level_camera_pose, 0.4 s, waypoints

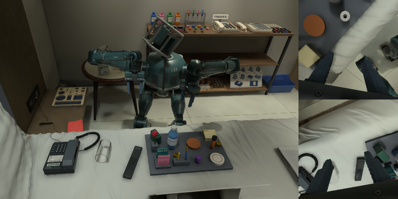R -58 728 1080, 0 96 -27, 100 0 -1, 60. L 238 737 1007, -8 100 -4, -59 -1 81, 54. Base. Camera 1547, 2 59 81, 100 -4 0
R486682520500596473600500499060 L560684502492600496441499581054 B500500500

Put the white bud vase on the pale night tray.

R485682520500596473600500499038 L540686465494599492422500562038
